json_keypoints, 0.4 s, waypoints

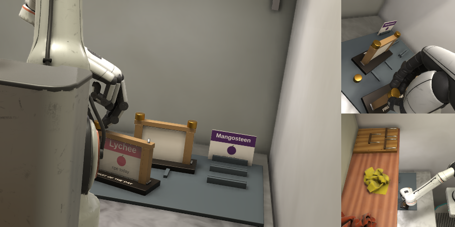R 602 74 153, 0 -5 -100, 29 -96 5, 17, tips 21 48 176, 34 86 178, 9 85 177, -15 61 79, -31 59 72. Base. Camera -702 -247 563, 96 11 -27, 14 -98 12
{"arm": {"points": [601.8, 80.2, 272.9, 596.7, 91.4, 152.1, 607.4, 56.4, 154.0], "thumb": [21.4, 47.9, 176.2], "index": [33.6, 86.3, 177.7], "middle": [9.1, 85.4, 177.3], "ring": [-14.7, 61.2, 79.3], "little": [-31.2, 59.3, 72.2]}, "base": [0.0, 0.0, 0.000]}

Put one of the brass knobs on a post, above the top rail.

{"arm": {"points": [610.3, 77.8, 269.8, 610.1, 82.9, 149.4, 599.3, 64.2, 150.6], "thumb": [22.8, 61.8, 172.2], "index": [32.0, 79.9, 175.8], "middle": [8.6, 78.9, 175.0], "ring": [-15.0, 61.7, 78.9], "little": [-30.5, 59.2, 72.2]}, "base": [-0.2, 0.1, 0.000]}
